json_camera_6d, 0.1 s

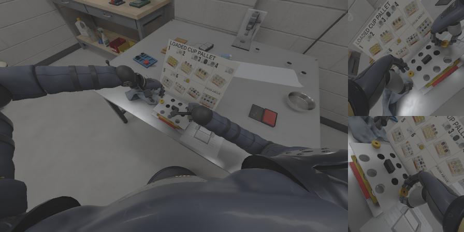R 90 5 644, -1 51 86, 6 -86 51, 23, tips 15 28 125, 24 66 125, 6 65 125, -10 43 56, -22 42 51. L -91 -97 614, 0 51 86, -71 61 -36, 37, tips 15 -21 124, 24 -73 126, 6 -73 125, -10 -40 66, -21 -39 60. Base. Camera 1356, 0 -51 -86
{"right": {"position": [0.090, 0.005, 0.644], "rotation": [-0.998, -0.053, 0.022, 0.057, -0.860, 0.506], "gripper": 0.023, "thumb": [0.015, 0.028, 0.125], "index": [0.024, 0.066, 0.125], "middle": [0.006, 0.065, 0.125], "ring": [-0.010, 0.043, 0.056], "little": [-0.022, 0.042, 0.051]}, "left": {"position": [-0.091, -0.097, 0.614], "rotation": [0.705, 0.608, -0.364, -0.709, 0.607, -0.359], "gripper": 0.037, "thumb": [0.015, -0.021, 0.124], "index": [0.024, -0.073, 0.126], "middle": [0.006, -0.073, 0.125], "ring": [-0.010, -0.040, 0.066], "little": [-0.021, -0.039, 0.060]}, "base": [0.000, 0.000, 0.000]}

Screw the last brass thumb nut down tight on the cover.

{"right": {"position": [0.090, 0.005, 0.644], "rotation": [-1.000, -0.027, 0.015, 0.030, -0.858, 0.512], "gripper": 0.008, "thumb": [0.016, 0.034, 0.123], "index": [0.024, 0.064, 0.124], "middle": [0.006, 0.064, 0.125], "ring": [-0.011, 0.043, 0.056], "little": [-0.021, 0.041, 0.051]}, "left": {"position": [-0.091, -0.097, 0.615], "rotation": [0.705, 0.608, -0.364, -0.709, 0.607, -0.359], "gripper": 0.037, "thumb": [0.015, -0.021, 0.124], "index": [0.024, -0.073, 0.126], "middle": [0.006, -0.073, 0.125], "ring": [-0.010, -0.040, 0.065], "little": [-0.021, -0.039, 0.060]}, "base": [0.000, 0.000, 0.000]}
